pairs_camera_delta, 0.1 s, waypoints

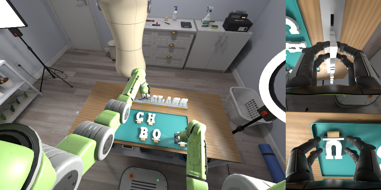R 272 314 784, 1 56 83, -99 -8 7, 65, tips 18 -40 147, 18 41 147, -18 40 146, -18 -40 147. L 35 7 930, 26 55 80, 13 -83 53, 9, tips 18 11 145, 18 -14 145, -18 -14 145, -18 11 145. Base. Camera 838, 0 -61 -79

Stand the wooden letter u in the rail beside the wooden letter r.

R: rotation rx=+0.6 ry=-0.6 rz=-0.1 grip=-7 thumb thumb_x=+0 thumb_y=+6 thumb_z=+0 index index_x=+0 index_y=-6 index_z=+0 middle middle_x=+0 middle_y=-6 middle_z=+0 ring ring_x=+0 ring_y=+6 ring_z=+0 | L: position x=+1 y=+0 z=+0 rotation rx=-0.3 ry=-0.5 rz=+0.1 grip=-9 thumb thumb_x=+0 thumb_y=-16 thumb_z=-8 index index_x=+0 index_y=+26 index_z=-13 middle middle_x=+0 middle_y=+25 middle_z=-12 ring ring_x=+0 ring_y=-24 ring_z=-12 | base forward=+1 left=+1 turn_left=+0.0
